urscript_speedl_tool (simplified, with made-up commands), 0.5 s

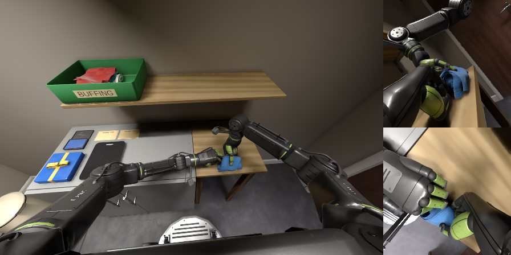R 193 602 300, 8 66 -75, -10 75 65, 7, tips 16 32 124, 16 63 125, 7 45 63, -10 43 56, -22 42 51. L 154 625 317, 72 67 17, -66 74 -13, 0, tips 21 -44 80, 17 -47 124, 6 -43 74, -10 -40 66, -22 -38 60. Base. Camera 1440, 0 75 67, 100 0 0

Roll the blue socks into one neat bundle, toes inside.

right: speedl(in_tool([0.000, 0.000, 0.000, 0.00, 0.00, 0.00]), a=5)
right: rq_move(255)
right: set_thumb([0.000, 0.000, 0.000])
right: set_index([0.000, 0.000, 0.000])
right: set_middle([0.000, 0.000, 0.000])
right: set_ring([0.000, 0.000, 0.000])
right: set_little([0.000, 0.000, 0.000])
left: speedl(in_tool([0.001, 0.003, 0.004, 0.00, 0.00, 0.00]), a=5)
left: rq_move(255)
left: set_thumb([0.000, 0.000, 0.000])
left: set_index([0.000, -0.001, 0.001])
left: set_middle([0.000, 0.000, 0.000])
left: set_ring([0.000, 0.000, 0.000])
left: set_little([0.000, 0.000, 0.000])
set_base([0.000, 0.000, 0.000])
